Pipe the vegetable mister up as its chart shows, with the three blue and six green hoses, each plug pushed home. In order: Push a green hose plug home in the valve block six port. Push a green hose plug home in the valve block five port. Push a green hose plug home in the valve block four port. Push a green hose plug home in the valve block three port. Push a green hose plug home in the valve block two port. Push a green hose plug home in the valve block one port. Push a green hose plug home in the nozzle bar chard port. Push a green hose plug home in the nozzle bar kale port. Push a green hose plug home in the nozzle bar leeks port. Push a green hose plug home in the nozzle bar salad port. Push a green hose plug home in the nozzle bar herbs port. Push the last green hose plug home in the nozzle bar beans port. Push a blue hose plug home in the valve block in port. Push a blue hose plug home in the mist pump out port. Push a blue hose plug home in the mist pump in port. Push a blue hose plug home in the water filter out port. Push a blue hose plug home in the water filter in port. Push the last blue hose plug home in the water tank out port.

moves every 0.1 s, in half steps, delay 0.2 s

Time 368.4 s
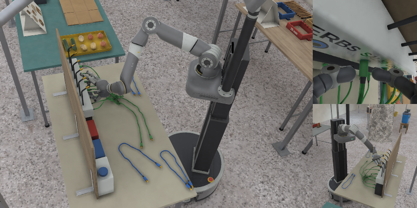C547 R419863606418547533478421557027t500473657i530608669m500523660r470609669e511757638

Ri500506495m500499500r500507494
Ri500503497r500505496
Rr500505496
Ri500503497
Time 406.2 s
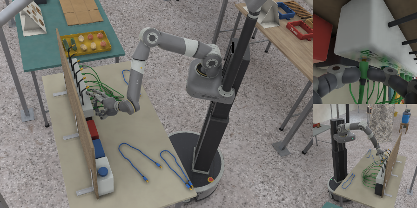C547 R434864569419548534477421558008t500481656i530596676m500512659r470598675e509752602

hold
R488496494t500509496m500483491
R498496497t500500501m500499500
R499498498t500499500m500501500
Rt500497500m500502500
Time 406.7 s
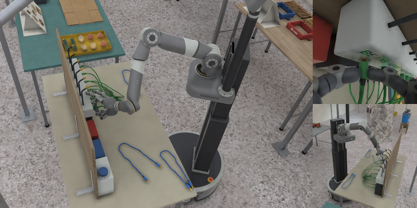C547 R434864569418548533477421558008t500481656i530595676m500512660r470596676e509751602

R497498500t500496499m500502499
R501500502i500502499m500503500r500502499
R504500502
R505500504t500500501i500512494m500504500r500512494
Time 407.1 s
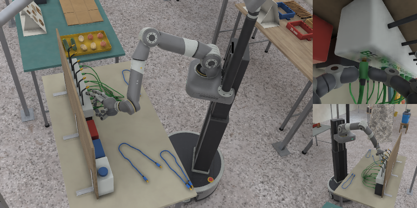C547 R434863569418547533477421557013t500478656i530595676m500515660r470596676e509751602

Rt500502501i500519489r500517490
Rt500502502i500517490r500515490
Rt500504501i500519486m500496500r500518486
Rt500505501i500513490
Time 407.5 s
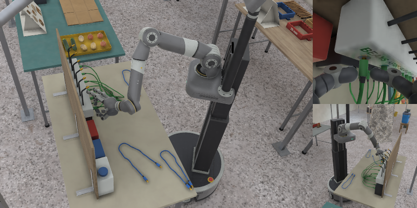C547 R434863569418547533478421558018t500477656i530606670m500519660r470607671e509751602

Rt500500501m500495500
Rm500495500
Rt500502499i500501500m500495498r500500499
Rt500511494i500496503m500485491r500497503
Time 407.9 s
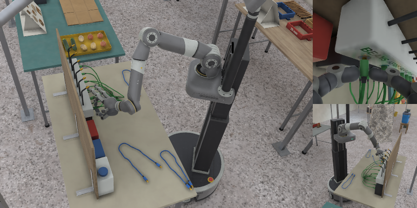C547 R435864569418547533478421557012t500480658i530624657m500516660r470624657e509751602

Rt500518489i500493506m500476483r500493506
Rt500519488i500493506m500474481r500493506
Rt500519489i500492506m500473481r500490508
Ri500492506r500492506
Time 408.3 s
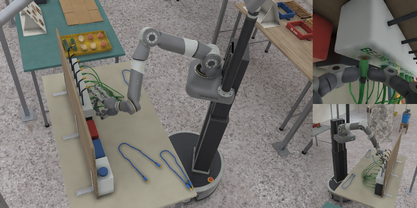C547 R434864569418547533478421557008t500481657i530621660m500513659r470623659e509751602

R500498500i500492506
Ri500492505m500472481r500498501
R499498498i500492505r500499500
R496498498i500492505
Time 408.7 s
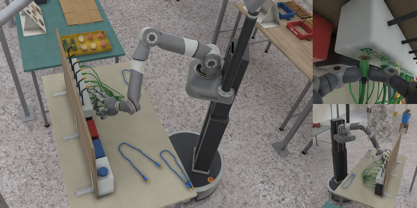C547 R434864569418547533478421557008t500482657i530612667m500513659r470609670e509751602

R492498496i500492505
R488498494i500493504
R484498492
R481498492
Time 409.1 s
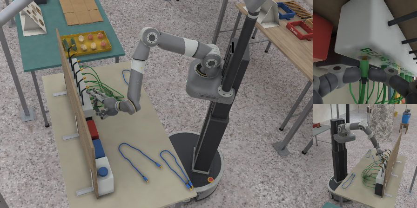C547 R434864569419548533478421557008t500482656i530602673m500513659r470602674e509751602

R478496491
R477496490
R477498490
hold
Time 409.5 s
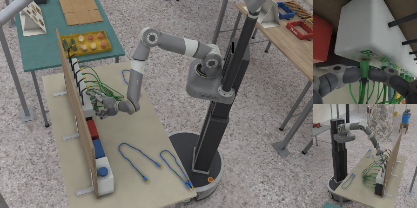C547 R433864569419548533477421558008t500482656i530598675m500513659r470602674e509752601

hold
R492496496
R503496500
R506496501
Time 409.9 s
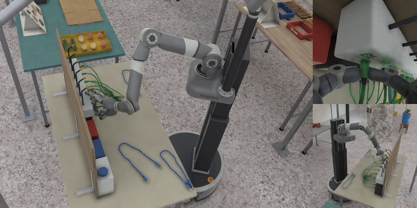C547 R433864569419548533478421558008t500483656i530598675m500514659r470602674e509752601

hold
hold
hold
Rt500509495m500484491r500503498
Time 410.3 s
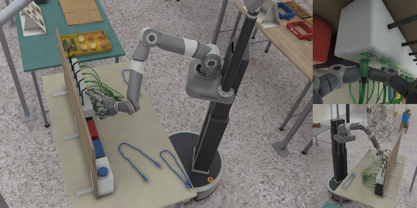C547 R433863569418547533478421558008t500482657i530598675m500513659r470602674e509751601

R500498500t500499500m500499500r500501500
Rt500498500m500501500
Rt500498500m500502500r500501499
Rt500497499m500503499
Rt500493501i500508496m500508500r500507496
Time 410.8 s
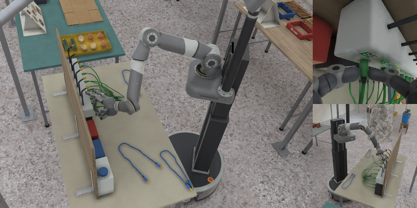C547 R433863568418547533478421558011t500480657i530598675m500515660r470602674e509751601

Rt500492501i500516491m500508500r500515490
Rt500496501i500515490
Rt500499500i500511492r500510493
Rt500501500i500510492r500508494
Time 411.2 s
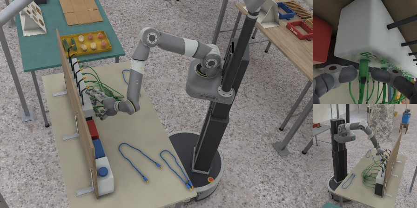C547 R433863568418547533478421557023t500475658i530606671m500521660r470609670e509751601

Ri500510492r500506495
Ri500508493r500505495
Rr500504496
R500500500r500503497
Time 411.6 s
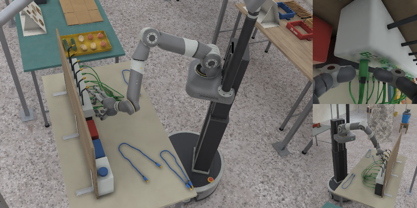C547 R433863569418547533478421557027t500474658i530620661m500524660r470620661e509751601

R503500500r500503497
R511498501e500498507
R524490499497500500500e504488509
R541478494493500498500r500503497e510470507
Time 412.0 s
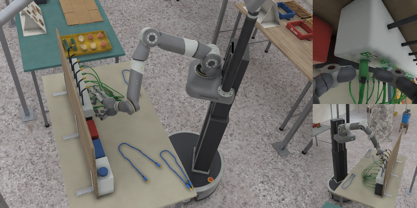C547 R433863569418547533478421557026t500474658i530624657m500524660r470620661e509751601

R552470483491498494500r500503497e517454509
R557470472487494493500r500503497e518454514
R555484463486486491500r500504497e516464518
R549504455487478490500e509482521
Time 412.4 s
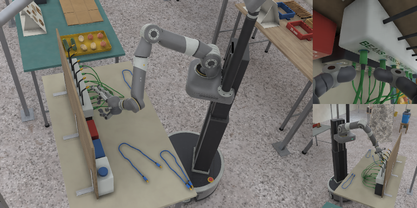C547 R442859567419551530476425561026t500474658i530624657m500524660r470617663e511745603

R544520449489470489500e501498524
R543528447491466489500r500505496e496506528
R544532446491466489500r500505496
R544530446492464486500r500504496
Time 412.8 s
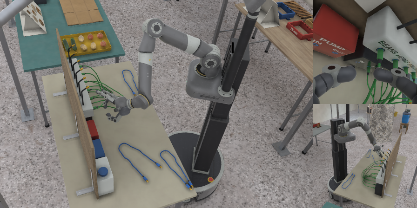C547 R453859557420559512461433563026t500474658i530624657m500524660r470620662e513740608

R543530444493464485500
R541530448493464485500r500503497
R541532448493464485500r500503497
R541530448496466485500e493516520
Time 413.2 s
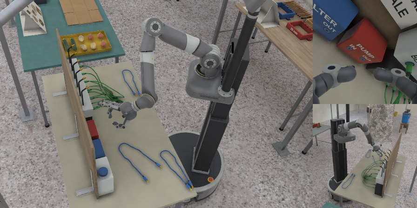C547 R464867542427567486437442551026t500474658i530624657m500524660r470621660e512743613

R541530448498466484500
R540530447498464484500
R538528448499464486500r500503497
R540528450501466484500
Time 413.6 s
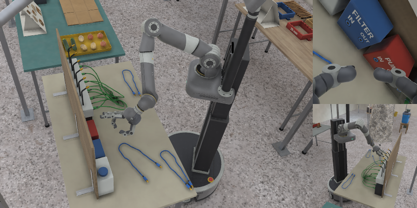C547 R472873532439573470422449536026t500474658i530624657m500524660r470621660e511745615

R541530448502466486500
R541530448502464486500r500503497
R541528448503464485500
R541528448506466485500r500503497
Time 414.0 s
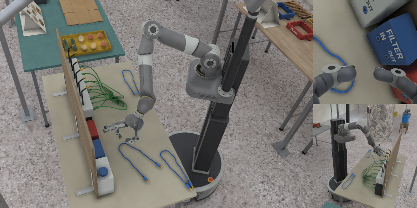C547 R482880520457579457410458514026t500474658i530624657m500524660r470620661e510747611

R541528448507466487500r500503497
R541528448507466487500r500506494
R540528450509466488500
R538526451510466490500
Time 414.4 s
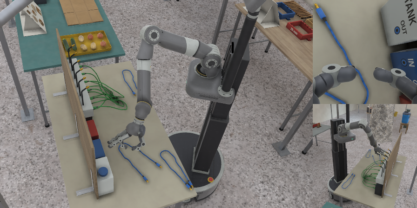C547 R491886509478585452406468487026t500474658i530624657m500524660r470618663e511747598

R540526450510466490500
R540526450510466490500
R539526452511466491500
R539526452512466493500
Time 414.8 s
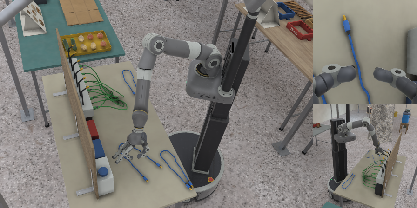C547 R501893498497589454411477461026t500474658i530624657m500524660r470619662e516746578

R534522459511472494500
R524516472508482497500
R512508486504490499500
hold
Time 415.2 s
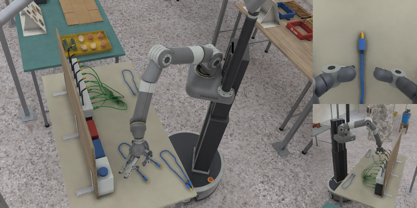C547 R509899487513592463422487439026t500474658i530624657m500524660r470619662e524750558

hold
R500500500500500500500
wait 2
R505510494
R509522486
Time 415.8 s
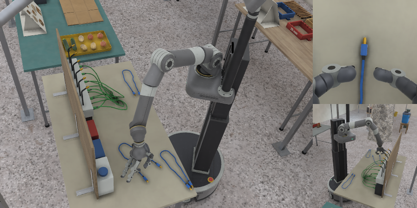C547 R511900486515593466425488435026t500474658i530624657m500524660r470619662e526752555

R516534478500502500500
R518542474500504500500
R514542479
R508536484
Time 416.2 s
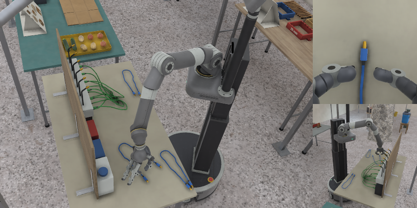C547 R513904483515593466425488435026t500474658i530624657m500524660r470619662e527756552

R503528490
R502522496
R502516499
R500510500
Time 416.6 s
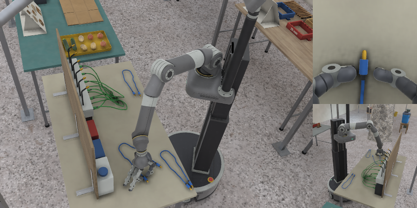C547 R515913479515593466424489436026t500474658i530624657m500524660r470619662e527764548

Rt500503501m500495500
hold
R497508500t500503502
Rt500502502m500495500
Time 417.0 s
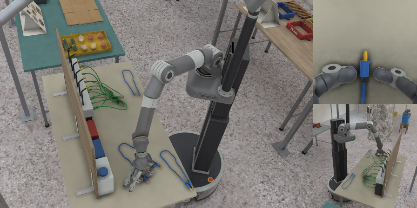C547 R515914479515593466424489436024t500475656i530624657m500523660r470619662e527765548

Rt500502502
Rt500497502m500495501
Rm500495500
Rm500495500
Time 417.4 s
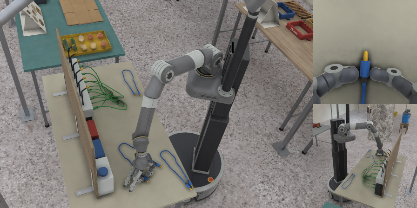C547 R515914479515593466424489436015t500478656i530624657m500517660r470619662e527765548

Rm500495500
Rm500495500
Rt500502501i500500501m500495498
Rt500510497i500496504m500485490r500503498
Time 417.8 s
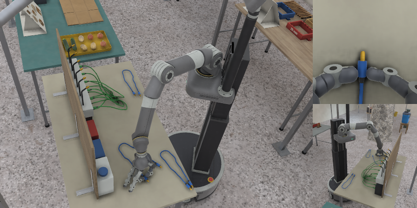C547 R515914479515593466424489436011t500477656i530624657m500512660r470619662e527765548

Rt500517493i500493506m500476482r500499501
Rt500518491i500493506m500474480r500495504
Rt500520491i500492506m500472479r500492506
Ri500492506m500471479r500492506
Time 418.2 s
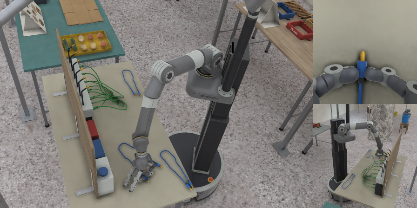C547 R515914479515593466424489436008t500478656i530621660m500509659r470620661e527765548

Ri500492506r500494505
Rt500519490i500492505m500470478r500493505
Ri500492505r500494504
Ri500492505
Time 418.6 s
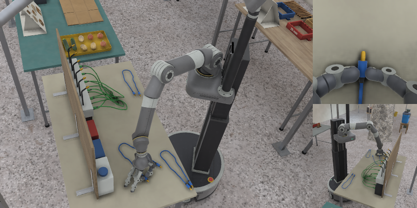C547 R515914479515593466424489436007t500480656i530612667m500510660r470614666e527765548

Ri500492504
hold
hold
Ri500495502
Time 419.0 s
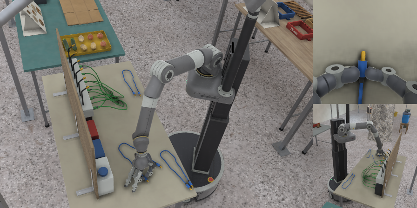C547 R515914479514593465424487436007t500480657i530602673m500510661r470610669e527765548

R501504502
R501492502
R501478502498500494500
R501462504495502494500
R491454512492506493500t500516491i500498501m500474481r500502499
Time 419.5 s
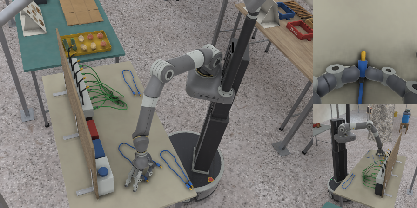C547 R515913478514593465424487436007t500480657i530595676m500510661r470606671e527764548

R483456518491514494500t500513493i500494502m500479485r500501500
R483472521493516498500t500509495m500483489
Ri500498501m500485490r500501499
R500498500i500502500r500499500
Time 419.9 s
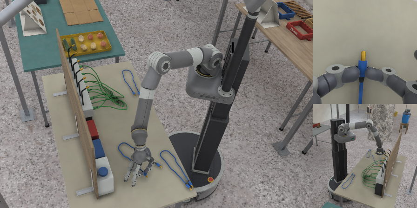C547 R512904481514590459419487443006t500480657i530591677m500510661r470605672e523758557

Ri500503499
Ri500503499r500497502
R500500503499500498500r500496502
R491496512497508500500
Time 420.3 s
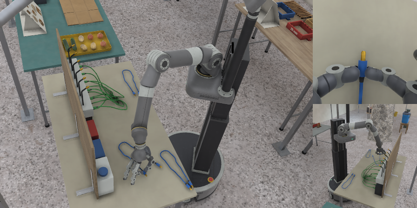C547 R512903482514590458418487444007t500480657i530592677m500510661r470604673e521757559

R475492527497522502500r500499500
R468488540495532504500r500498500
R464488542495536504500
R466490541495536504500r500496502
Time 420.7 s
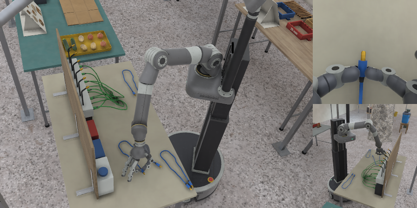C547 R507901487506589454411484457007t500480657i530594677m500510661r470600674e517755567

R466492541495536504500t500511494m500482488r500496502
R466494541496536505500t500510494i500499500m500483489r500496502
R464496542496536505500t500510495m500484490e473520573
R464498542496534505500i500500499e475528572
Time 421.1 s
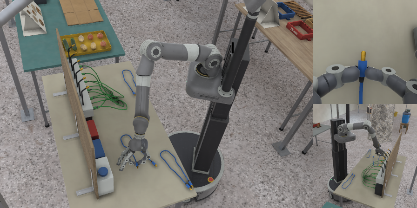C547 R500900495493587452404481480007t500480657i530594677m500510661r470596676e512755579

R464500542498534507500e479532564
R463500541498536507500i500501500e484528555
R466502541498536507500
R465500540498536507500t500512493i500501500m500481487
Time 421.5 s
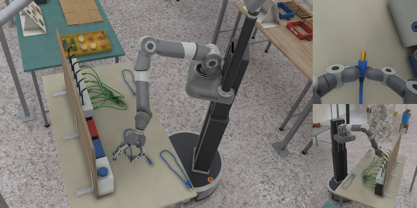C547 R492899504476586455403477507007t500480657i530593676m500510661r470594677e507760594

R466500541498536507500t500514492m500478485
R466500541500536507500t500516491m500476483
R466502541500536507500t500517489m500473480
R463500541500536507500t500519488m500471477
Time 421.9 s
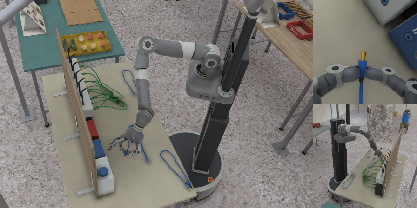C547 R483899513460584462410473534006t500480657i530594676m500510661r470594677e505765602

R463500541502536506500
R463500541503536508500e498512497
R465500540503536508500
R466498541503534508500
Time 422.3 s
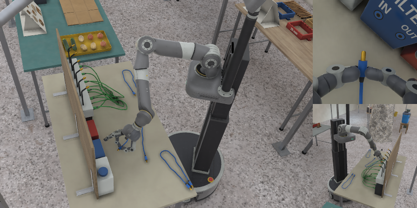C547 R475899523448582475424469557006t500480657i530595676m500510661r470594677e505767604

R465498540505534506500
R465496540505536506500
R465498540504536505500
R465498540506534505500
